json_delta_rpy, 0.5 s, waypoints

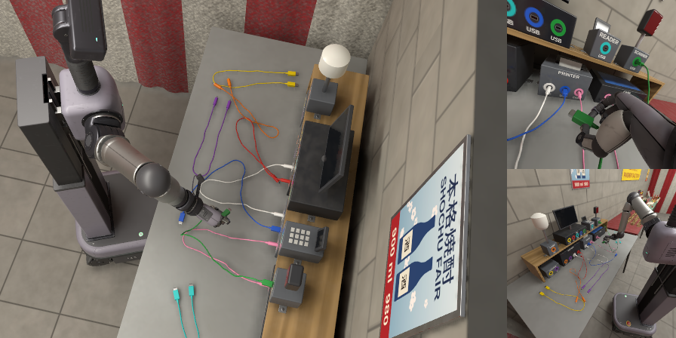R 399 -358 115, 50 13 -86, 52 -84 18, 7, tips 16 25 91, 15 49 93, 6 38 52, -9 36 46. Base. Camera 253 -946 1816, 15 40 -91, 98 -21 7

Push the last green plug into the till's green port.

{"arm": {"position": {"x": 60.0, "y": 24.3, "z": 85.1}, "rotation": {"roll": 4.8, "pitch": 2.3, "yaw": -40.2}, "grip": 0.00, "thumb": {"thumb_x": 2.0, "thumb_y": 28.0, "thumb_z": -20.0}, "index": {"index_x": 6.9, "index_y": -27.0, "index_z": -24.0}, "middle": {"middle_x": 0.0, "middle_y": -0.2, "middle_z": 1.0}, "ring": {"ring_x": 0.0, "ring_y": -0.7, "ring_z": 0.4}}}
